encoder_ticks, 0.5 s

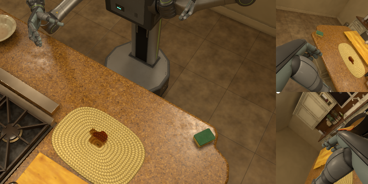R joints 67 22 102 54 -71 87, 723 -28 395, 8 99 -9, 99 -8 7, 114, tips 18 -13 147, 25 124 148, 5 125 149, -15 125 145, -33 123 122. L joints 85 129 142 -49 98 -25, 246 364 380, 72 -42 -54, -29 -90 32, 112, tips 18 10 148, 25 -120 149, 5 -121 149, -15 -122 145, -33 -120 124. Torso joints 590. Camera 1314 820 1414, -45 -27 -85, -54 84 2
2813,2293,3204,2660,1240,3039,114,18,-13,147,25,124,148,5,125,149,-15,125,145,-33,123,122,3019,3521,3665,1492,3160,1763,112,18,10,148,25,-120,149,5,-121,149,-15,-122,145,-33,-120,124,590

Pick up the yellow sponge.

2813,2293,3204,2659,1240,3039,114,18,-13,147,25,124,148,5,125,149,-15,125,145,-33,123,122,2799,3441,3507,1336,3147,1533,91,17,0,148,25,-111,150,5,-111,149,-15,-111,145,-33,-110,129,590
